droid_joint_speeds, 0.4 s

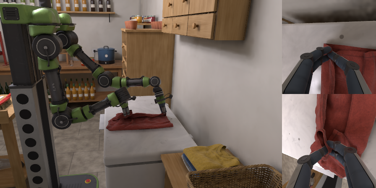R joints -5 -2 116 61 -97 97, 460 -42 931, 19 37 -91, 22 -92 -33, 0, tips 0 -4 144, 12 1 146, -12 3 146. L joints -19 40 57 16 -76 99, 735 23 899, 31 31 -90, 1 -95 -32, 0, tips 0 5 146, 12 -3 147, -12 -5 146. Torso joints 640. Base. Camera 374 -1263 1484, 14 94 -32, 99 -15 1

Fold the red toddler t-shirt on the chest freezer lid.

[0.14, -0.02, -0.12, 0.12, -0.14, -0.33, 1.00, 0.000, 0.000, 0.000, 0.000, 0.000, 0.000, 0.000, 0.000, 0.000, -0.08, 0.05, -0.14, -0.18, 0.05, 0.03, 1.00, 0.000, 0.000, 0.000, 0.000, 0.000, 0.000, 0.000, 0.000, 0.000, 0.000, 0.000, 0.000, 0.000]
